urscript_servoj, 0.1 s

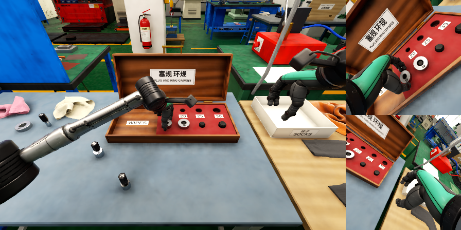R joints 54 74 -29 123 66 -83 40, 483 -297 184, 0 0 -100, 100 -1 0, 47, tips 15 15 124, 24 77 125, 6 78 125, -10 40 66, -21 39 59. L joints 68 27 -64 98 36 -80 51, 567 24 51, 0 0 -100, -99 17 0, 42, tips 15 -18 125, 24 -75 125, 7 -76 125, -10 -40 64, -22 -40 58. Torso joints 230. Base. Head 0 33. Camera 151 0 449, 75 0 -66, 0 -100 0
servoj([0.9385, 1.2977, -0.4993, 2.1514, 1.1551, -1.4493, 0.7060]) # right
rq_move(130) # right
set_thumb([0.015, 0.015, 0.124]) # right
set_index([0.024, 0.077, 0.125]) # right
set_middle([0.006, 0.078, 0.125]) # right
set_ring([-0.010, 0.040, 0.066]) # right
set_little([-0.021, 0.039, 0.059]) # right
servoj([1.1884, 0.4670, -1.1242, 1.7124, 0.6232, -1.4006, 0.8966]) # left
rq_move(143) # left
set_thumb([0.015, -0.018, 0.125]) # left
set_index([0.024, -0.075, 0.125]) # left
set_middle([0.007, -0.076, 0.125]) # left
set_ring([-0.010, -0.040, 0.064]) # left
set_little([-0.022, -0.040, 0.058]) # left
set_torso([0.230])
set_base([0.000, 0.000, 0.0000])
set_head([0.0012, 0.5760])

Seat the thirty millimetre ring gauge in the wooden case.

rq_move(122) # right
set_index([0.024, 0.079, 0.125]) # right
set_middle([0.007, 0.080, 0.125]) # right
set_ring([-0.010, 0.041, 0.066]) # right
servoj([1.1935, 0.4658, -1.1203, 1.7136, 0.6279, -1.4072, 0.8945]) # left
rq_move(109) # left
set_thumb([0.015, -0.010, 0.125]) # left
set_index([0.024, -0.084, 0.125]) # left
set_middle([0.007, -0.083, 0.125]) # left
set_ring([-0.010, -0.040, 0.066]) # left
set_little([-0.022, -0.040, 0.059]) # left
set_head([0.0023, 0.5760])
